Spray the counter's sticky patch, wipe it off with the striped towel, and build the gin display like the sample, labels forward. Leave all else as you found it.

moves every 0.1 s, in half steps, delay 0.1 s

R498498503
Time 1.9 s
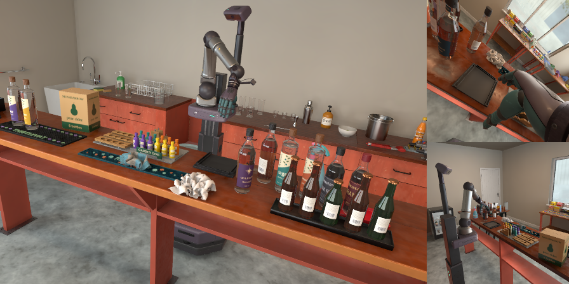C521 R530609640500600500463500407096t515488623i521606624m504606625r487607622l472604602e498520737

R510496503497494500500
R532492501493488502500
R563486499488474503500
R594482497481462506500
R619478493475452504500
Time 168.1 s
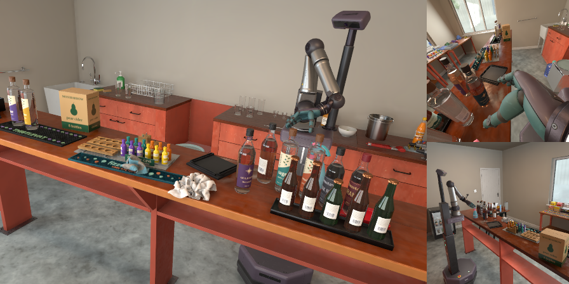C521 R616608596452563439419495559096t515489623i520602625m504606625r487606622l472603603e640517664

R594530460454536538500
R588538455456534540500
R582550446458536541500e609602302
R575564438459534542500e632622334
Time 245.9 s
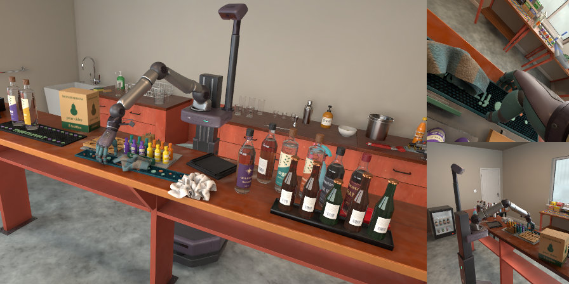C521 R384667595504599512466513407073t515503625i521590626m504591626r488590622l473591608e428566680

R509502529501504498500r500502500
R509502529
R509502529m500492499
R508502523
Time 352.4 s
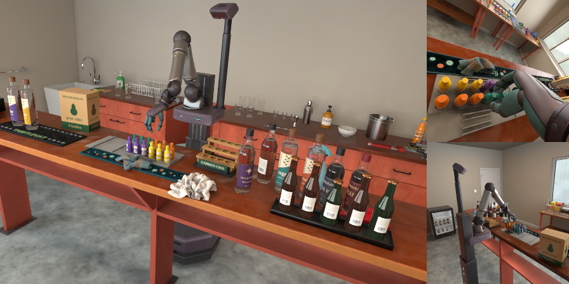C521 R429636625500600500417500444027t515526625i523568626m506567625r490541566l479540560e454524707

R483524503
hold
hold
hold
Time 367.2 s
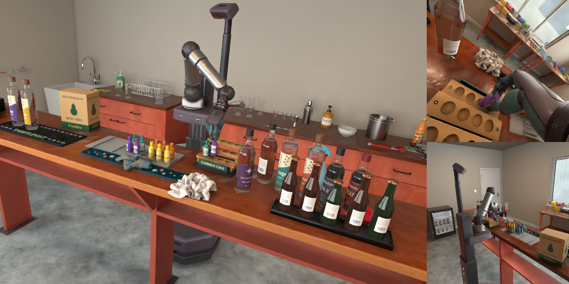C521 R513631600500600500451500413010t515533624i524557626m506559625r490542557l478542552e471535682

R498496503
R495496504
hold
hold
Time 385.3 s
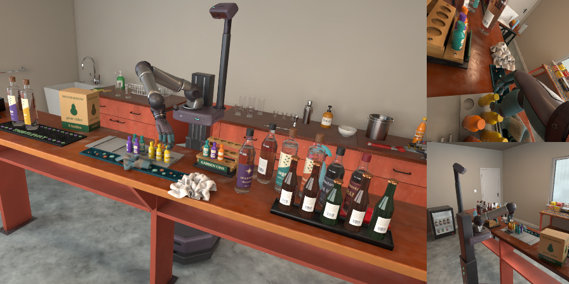C521 R454647601500600500555500417020t515529625i524564625m506565625r490540566l479539559e403570700

Rt500505500i500495500m500495500
Rt500505500i500495500m500495500
Rt500505500i500495500m500495500
Rt500500499m500495500
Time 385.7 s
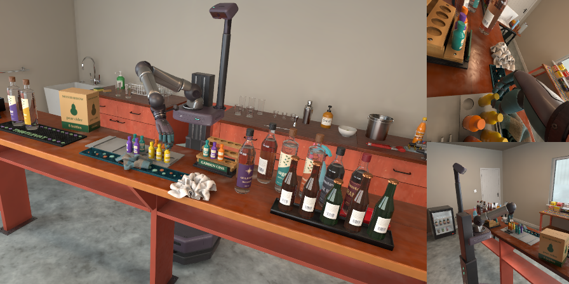C521 R454647601500600500555500417012t515533625i524560626m506560626r490540566l479539559e403570700

Rt500504498i500498499m500499499
Rt501509497i499497498m500498498r500500498l500500499
Rt501512497i499497499m500498498r500500497l501500497
R502490501t501510498
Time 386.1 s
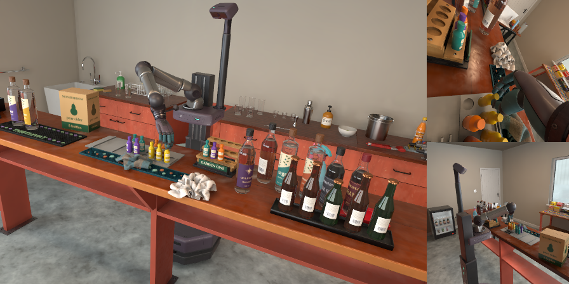C521 R454647601500600500555500417010t515534624i524559625m506559625r490540565l479539558e403570700

R505472496500502500500t501508498r500500497
R521456485500508500500i499495498m500496498r500500497l500500497
R544442468500516500500e543452469
R574434453502528501500r500500497e571430451
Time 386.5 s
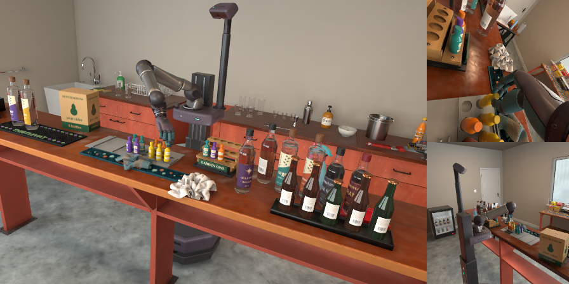C521 R456642599500600500552500415010t515535624i524559625m506559625r491540561l479539555e406566699

R600426442500538500500r500500497l500501498
R621422443500544500500
R634418450499548502500
R638418460499550502500m500497499r499501499l500501499e655408455
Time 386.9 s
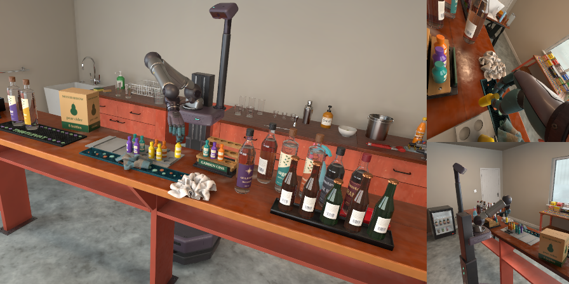C521 R474630589500600501532501405010t515535624i524559625m506559625r491540558l479540553e424550689

R641418470497552500500e652424463
R643420481497552500500e644442469
R646422491498554499500t500508498r500502499l500501499e639456473
R646430503498554499500e633472474
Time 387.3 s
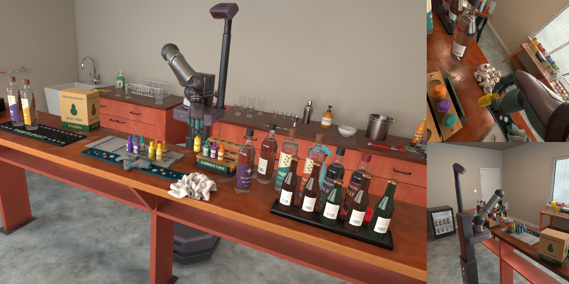C521 R497618585499600501503501400010t515535624i524560625m506559625r490541558l478541552e448539684

R645440512498552499500
R638466522498548499500
R629502530500544500500
R607546534500538500500
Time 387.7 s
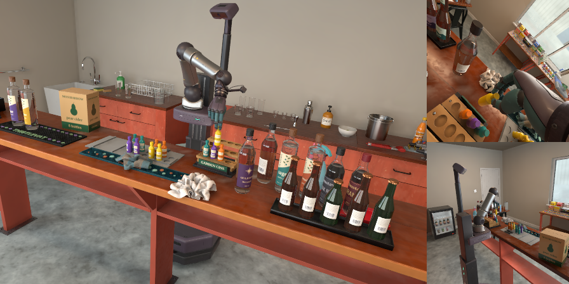C521 R521611587500600500475500403010t515535624i524559625m506559625r490542557l478542551e468537680

R577588530499528502500
R545604523499516502500e547536463
R521596515
R506568509
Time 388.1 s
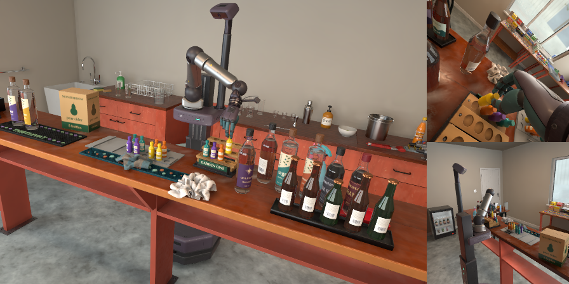C521 R531626590499600500463500407010t515535624i524559625m506559625r490542557l478542551e478542674

R501536506
hold
hold
hold
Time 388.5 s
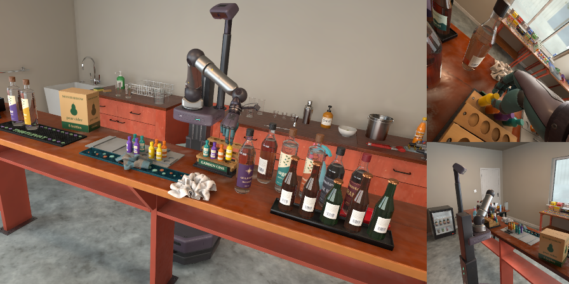C521 R532631591499600500463500407010t515535624i524559625m506559625r490542557l478542551e479544673

R498498503
hold
R499502504500502500500
R499506504
R498510506
R498512506
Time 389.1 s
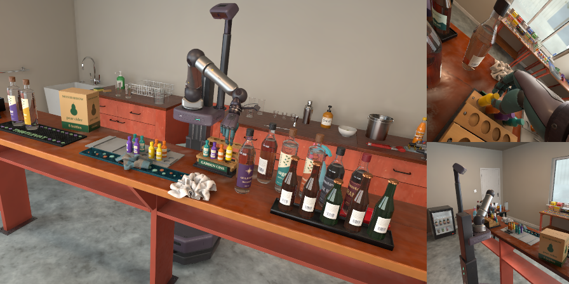C521 R532632591499600500462500407010t515535624i524559625m506559625r490542557l478542551e479544672

R498512506
R498514506
R499512504
R499512504
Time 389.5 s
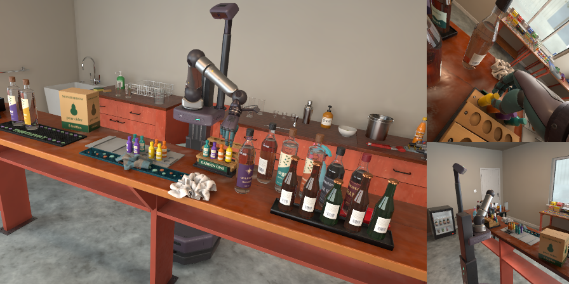C521 R531634591499600500462500407010t515535624i524559625m506559625r490542557l478542551e479545672

R500510503
R498512503
R498510503
R498510503
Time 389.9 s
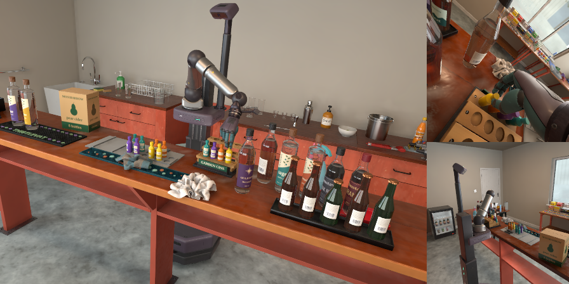C521 R532637591499600500462500407010t515535624i524559625m506559625r490542557l478542551e480545671

hold
hold
Rt502508498
hold
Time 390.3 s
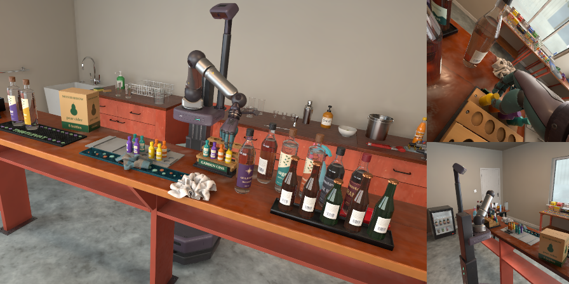C521 R531637591499600500462500407010t515535624i524559625m506559625r490542557l478542551e480546671

hold
Rt501504499i500498499m500498499
R498496503t499500500i500499500m500500501
R495482504t500498500i500502500m500502500
R486464505t500496500i500504500m500505500
R461444509498494499500t500492500i500509500m500509500r500500502l500499501
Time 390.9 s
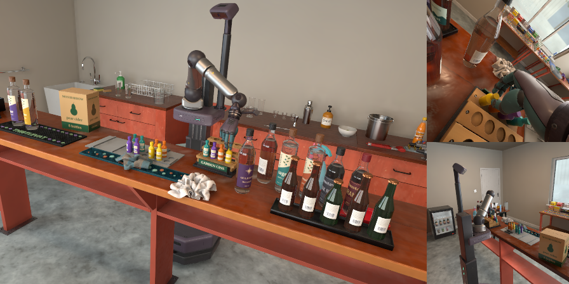C521 R531636591499600500462500407013t515533625i524561625m506561625r490542557l478542551e479545672

R429434515498490499500m500507500r500500504l500498504e438456544
R389440520498484499500t500495500i500504500m500504500r500499503l500499503
R358454525501480498500r500497504l501498504
R338478528501476498500r500498504l501498503
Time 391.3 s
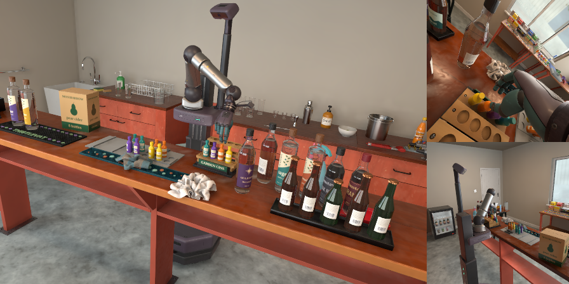C521 R519627593500600499468499405027t515526625i524568625m506568625r490542560l478540555e468537681

R331498530500476500500r500498503l501499503e404464576
R330514532500476500500r500500502e409476570
R330524532500476500500r500500502l500500502e409488562
R331530530500476500500e409498557
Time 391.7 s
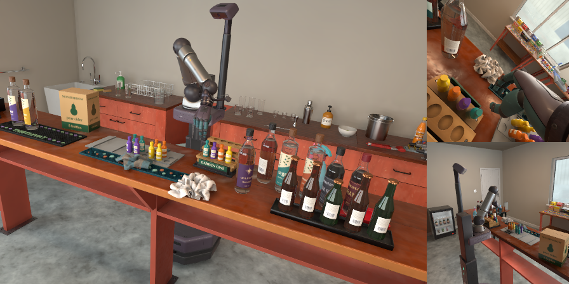C521 R492627597500600500481500402028t515525625i524568625m506568625r490539564l479539558e452531693

R331532530500476500500l500500501e402510552
R331536530500476500500r500501501l500501501e390524548
R334536530500476500500e377540549
R349534526500478500500e378552547
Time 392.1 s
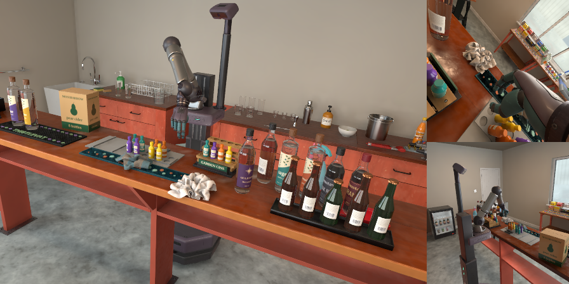C521 R465632602500600500495500400028t515525625i524568625m506568625r490540566l478539559e435534701

R372530522500482500500e389558543
R411530516500486500500
R449530512
R478524506
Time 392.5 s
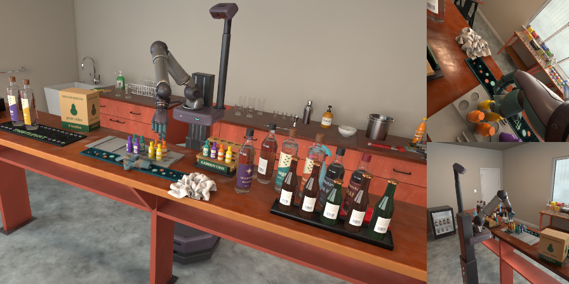C521 R445638605500600500505500400028t515525625i524568625m506568625r490540566l478539560e420542707

hold
hold
hold
hold
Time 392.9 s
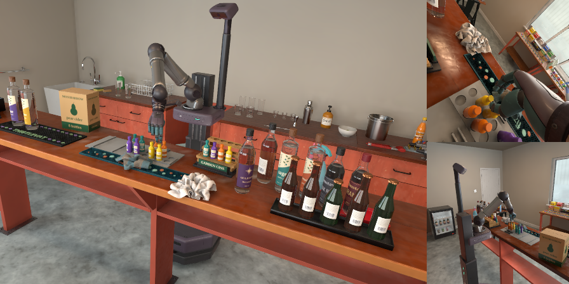C521 R443640605500600500506500400028t515525625i524568625m506568625r490540566l478539560e419543707

R500512503
R500526503
R503538502
R503538502
R502528504
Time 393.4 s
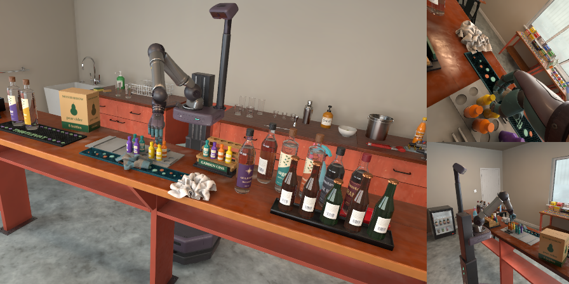C521 R443645605500600500506500400028t515525625i524568625m506568625r490540566l478539560e420544704

R500514503
hold
hold
hold
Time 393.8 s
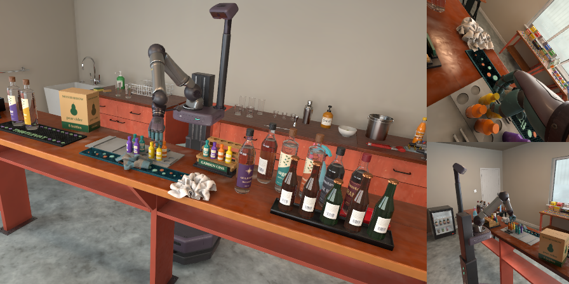C521 R443647605500600500506500400028t515525625i524568625m506568625r490540566l478539560e421544703

Rt500506500i500496500m500495500
hold
Rt500506500i500496500m500495500
Rt500505500i500496500m500495500
Rt500505500i500496500m500495500
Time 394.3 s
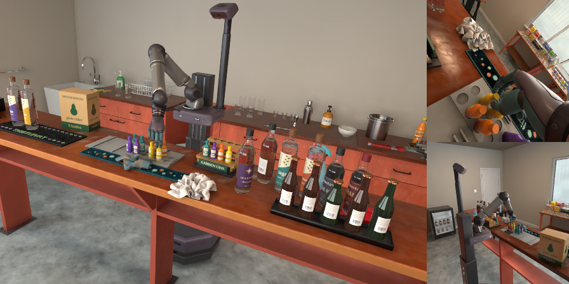C521 R443647605500600500506500400016t515532625i524563625m506562625r490540566l478539560e421544703

Rt500505500i500496500m500495500
Rt500501500i500495500m500495500
Ri500495500m500500499
Rt501506498i499499499m500498498
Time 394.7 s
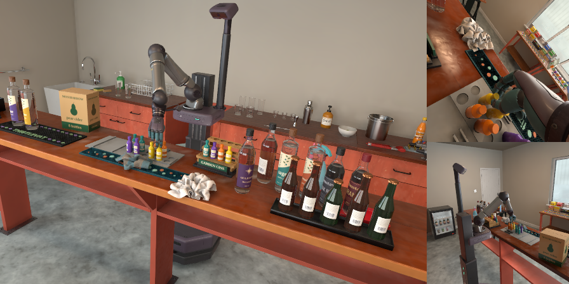C521 R443647605500600500506500400011t515532625i524559626m506559626r490540566l478539560e421544703

Rt501512496i499499499m500497498r500500497l501500497
R503486502t501510497i499500499m500497499
R508462503t500507498i499498499r500500497
R518426506i499497499r500500497l500500498
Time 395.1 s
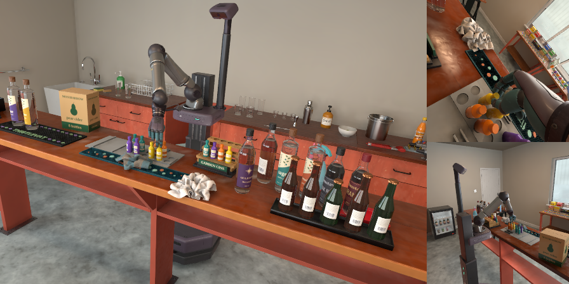C521 R443646605500600500506500400010t515535624i524561625m506560625r490540563l479539557e421544703

R535390510499502502500r500500497l500500498e518462546
R564372515499504502500i500496499l500500498e542446548
R597374519500508500500t500507498m500496499r500501498l500501498e568436540
R627392526500510500500t500508498i500495499r500501498l500501498e591432528
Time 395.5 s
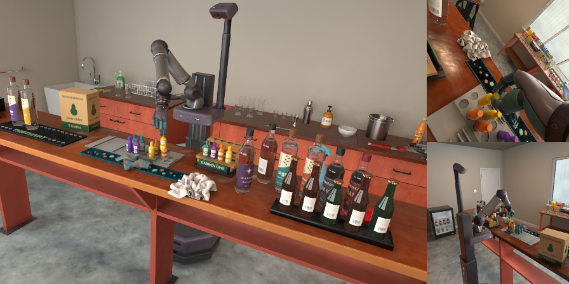C521 R452627607499600500504500400010t515535624i524561625m506559625r490540560l479540555e427536711

R647412529501512498500m500495498r500501498
R658428532500512500500r499501498l500501498
R662440532500512500500
R665452532500512500500e596464501
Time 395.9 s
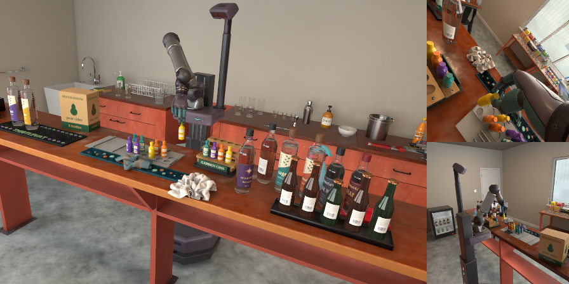C521 R477614611499600500497500400010t515535625i524560625m506559625r490542558l478541552e445525714

R664466534500512500500r500501499e583478489
R651496531500512500500e564492470
R629536528498510499500
R596566521
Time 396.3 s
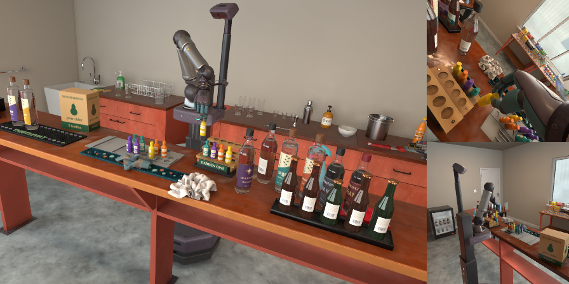C521 R502612616499600500490500400010t515535625i524560625m506559625r490543557l478541552e457523710

R559576514500504497500
R528560509
hold
R504512505500500500500
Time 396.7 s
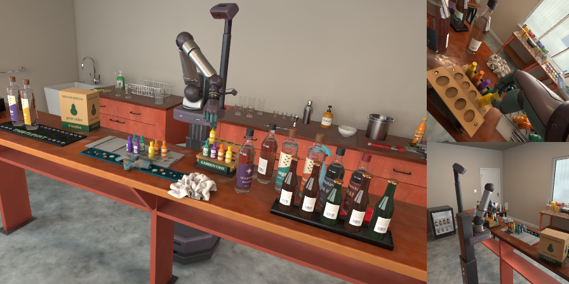C521 R510623617500600500488500401010t515535625i524560625m506559625r490543557l478541552e460525702

hold
hold
hold
hold
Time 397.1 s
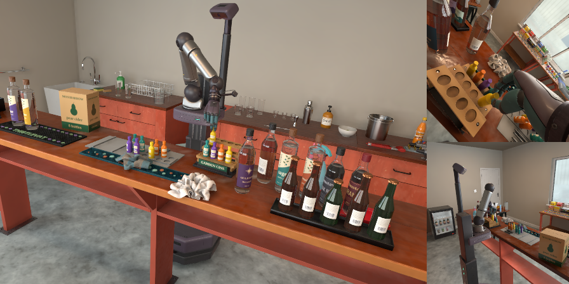C521 R510624618500600500489500401010t515535625i524560625m506559625r490543557l478541552e460525702

hold
R496498502
R495498504
hold
hold
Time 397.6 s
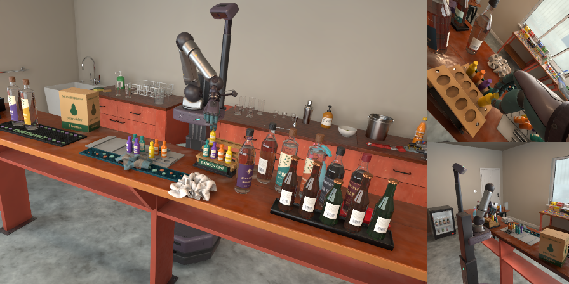C521 R510624618500600500489500401010t515535625i524560625m506559625r490543557l478541552e460525702

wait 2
R498500503
R498504503
R496508505
R496512505
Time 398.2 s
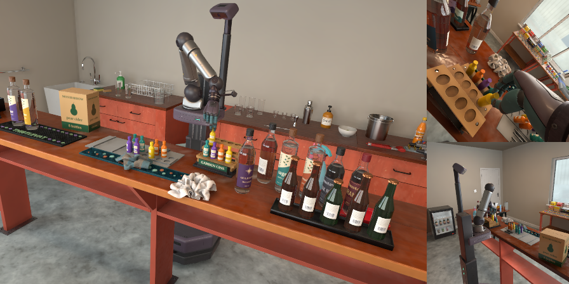C521 R510624618500600500489500401010t515535625i524560625m506559625r490543557l478541552e460525702

R495512504
R495512504
R496510502
R498510503
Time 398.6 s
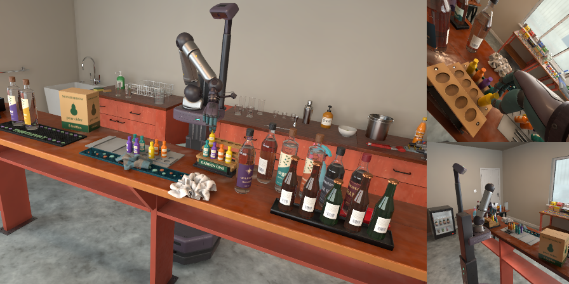C521 R509627618500600500489500401010t515535625i524560625m506559625r490543557l478541552e460525701

R500510503
R500512503t501509498m500496499r500500499
R500512503
R498510503
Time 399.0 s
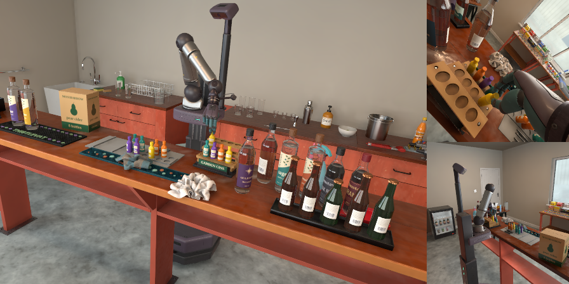C521 R509629618500600500489500401010t515535625i524560626m507559626r490542557l478541552e461526699

R498508503
hold
hold
hold
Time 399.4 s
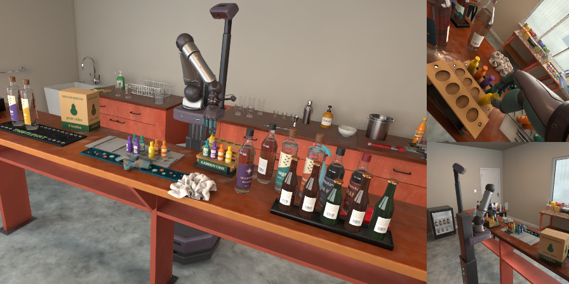C521 R509630618500600500489500401009t515535625i524560626m507559626r490542557l478541552e461526699

Rt501507498
R498496503t500503499i499498499m500499499
R495482504t500499500i500501500m500501500
R485468504500496500500t500497500i500503500m500503500e486492522
R456466502500488500500t500496500i500505500m500505500
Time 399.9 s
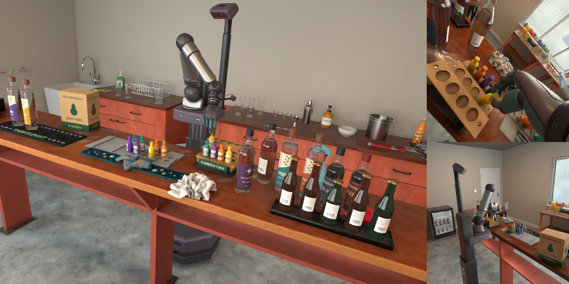C521 R509628618500600500489500401013t515533625i524561626m507560626r490542557l478541552e460526700

R420476501500480500500t500490500i500509500m500509500r500499502l500500502
R380498498500470500500t500493500i500506500m500507500r500497504l500500503
R352518498500462500500i500503500m500504500r500498506l500499503e402516539
R338532498498458499500r500500504l500499502e361540530
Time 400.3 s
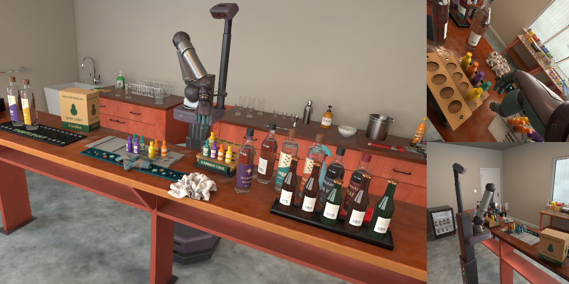C521 R493626617499600501504501400028t515525625i524569625m507568626r490540560l478541554e451525708

R332536498498456499500r500499503l501498504e323572529
R330536499498456499500t500501500r500500502l501499504e301606535
R332536498498456499500r500500502l501499503e296638544
R347534499497460500500r500500502l500500502e324648547
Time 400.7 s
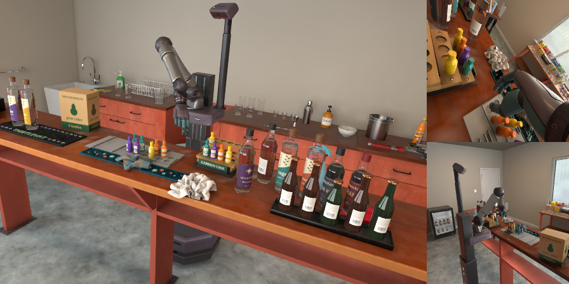C521 R466633616500600501528500404028t515526625i524568625m507568626r490540564l479539559e421539712

R370532501499466502500r500500502e364638544
R410532501499476502500e414602526
R449534502e453566510
R479526502e480532500
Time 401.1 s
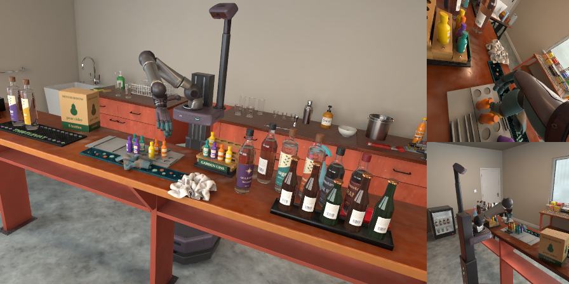C521 R448638616500600500543500410027t515526625i524568625m507568626r490540566l478539560e403558718

Re492512497
R499504502500498500500
hold
hold
